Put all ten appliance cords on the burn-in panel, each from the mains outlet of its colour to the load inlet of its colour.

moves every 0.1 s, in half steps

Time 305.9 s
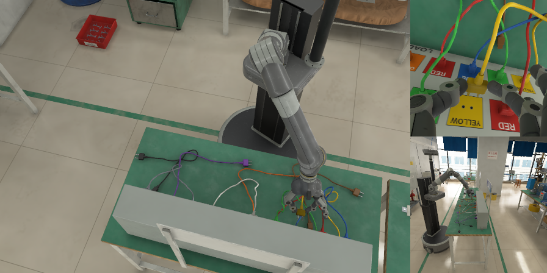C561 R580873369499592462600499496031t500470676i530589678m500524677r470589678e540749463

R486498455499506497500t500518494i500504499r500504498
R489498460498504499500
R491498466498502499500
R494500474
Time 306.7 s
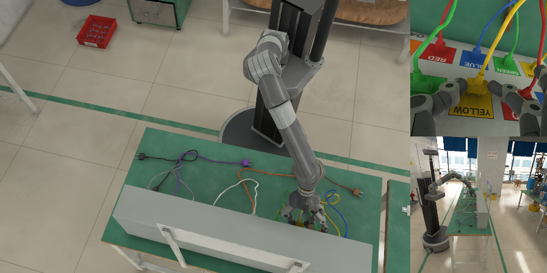C561 R577873357499592462600498493031t500471676i530594677m500524678r470594676e539756457

R492498477t500527489m500460480r500501500
R494500474t500531487m500455476
R493500475t500534485m500451472
R493498471t500537483m500447468
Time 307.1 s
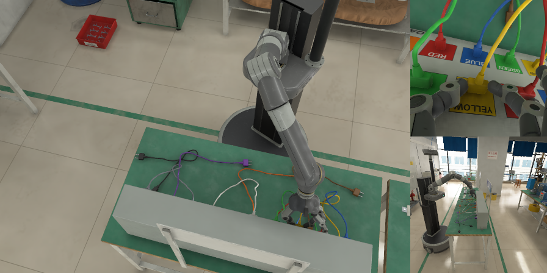C561 R576872354499593462600498493030t500472675i530596675m500524677r470595676e538759456

R491500466
hold
Rt500536483
hold
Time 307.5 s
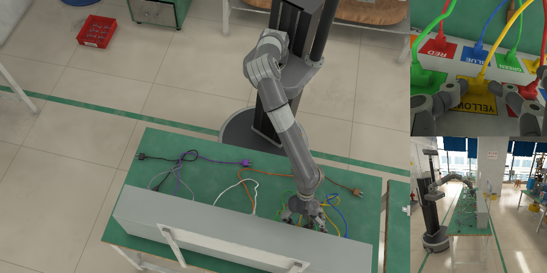C561 R576873353499593463600498493029t500472675i530597675m500524677r470595676e538760455

hold
hold
R498498488
R502498501
R502500501t500527489i500506497m500459479r500508496
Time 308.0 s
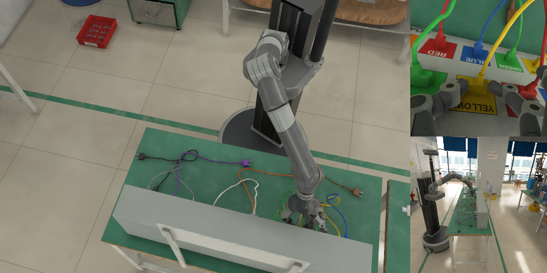C561 R576873353499592461600498493030t500472675i530597675m500524677r470595676e538758456

Rt500510497i500519489m500484494r500517491
R500498500t500497501i500521487m500503500r500522487
Rt500496501i500518488m500505500r500522485
Rt500496501i500514489m500505500
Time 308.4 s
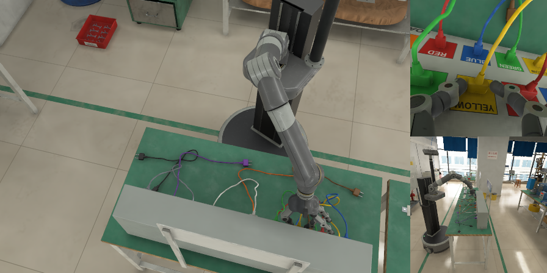C561 R576872353499592461600498492037t500469676i530618662m500529678r470620661e538758456

R501496503t500494501m500506501
R502480520t500495500i500505496
R500462541500498500500t500497500i500501499m500502500
R488454564502484501500t500499500e463452552
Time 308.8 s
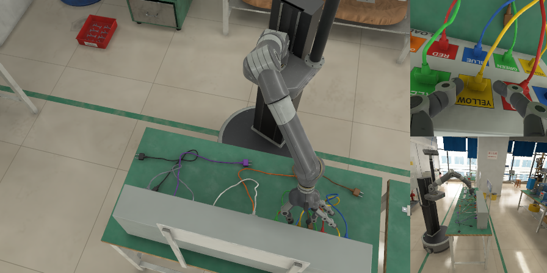C561 R576867359500592461600498495046t500464676i530625657m500533678r470624658e538753460

R474460582504470500500m500501500
R456476588506464500500m500501500
R448490591506462500500
R445500590506462500500
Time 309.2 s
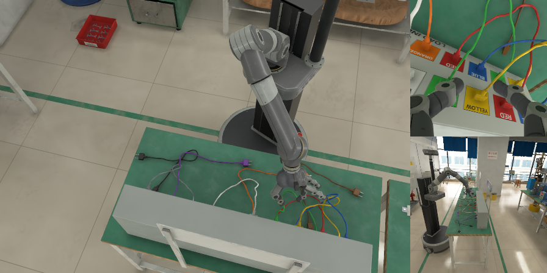C561 R567862379509593465598499522047t500464676i530625657m500534678r470624657e524744475

R443504589508460501500
R443504589508460501500
R443504589506462500500
R443504589506462500500e425510570
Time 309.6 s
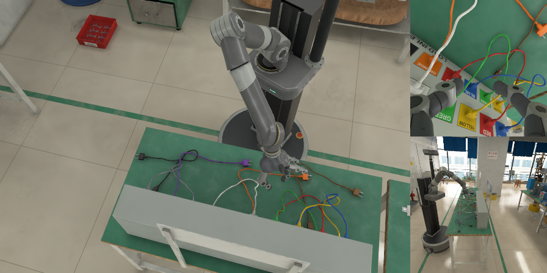C561 R554863398517595472587499550047t500464676i530625657m500534678r470624657e508742489

R443502589506460502500e431514571
R443504589507460503500e439514572
R443504589507462503500
R443504589506462502500
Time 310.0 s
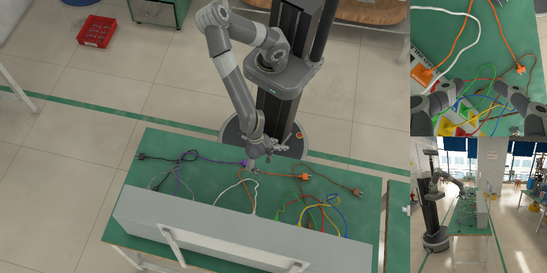C561 R541863418521596482568499573047t500464676i530625657m500534678r470624657e495744506

R443504589506462502500
R445504588505462504500
R446508586505462504500
R450528581505462504500
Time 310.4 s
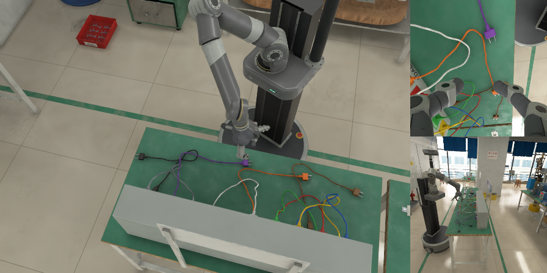C561 R529865437522597490545499589047t500464676i530625657m500534678r470624657e488746522

R455552570504460506500
R471578544502460505500
R487596521502462505500
R495602507502462505500
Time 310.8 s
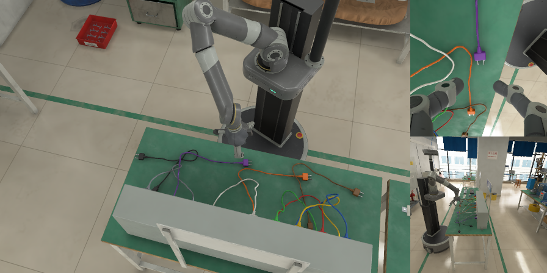C561 R524883446520598497516499599047t500464676i530625657m500534678r470624657e482754522

R497602501502462505500e473558430
R500598500501464507500e479560430
R501592498500468506500
R503574499500476506500
